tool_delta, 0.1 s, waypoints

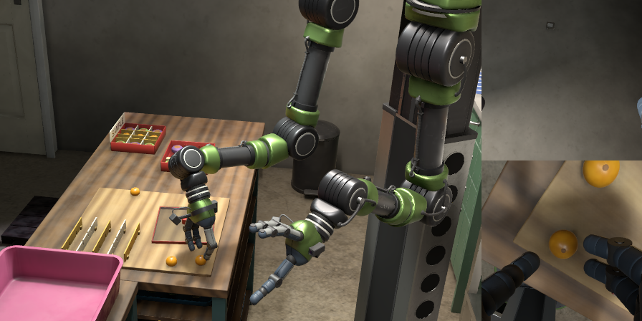R -73 967 1408, 0 100 1, -58 0 82, 37, tips 0 -27 146, 12 26 147, -12 26 147. L 55 689 960, -74 0 -67, -1 100 0, 126, tips 0 75 145, 12 -74 147, -12 -74 147. Base. Camera 1023, 1 45 89, 100 -3 0

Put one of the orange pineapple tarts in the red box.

R500502501500500499499i500500500m500500500 L500500500500500501500i500500500m500500500 B500500500
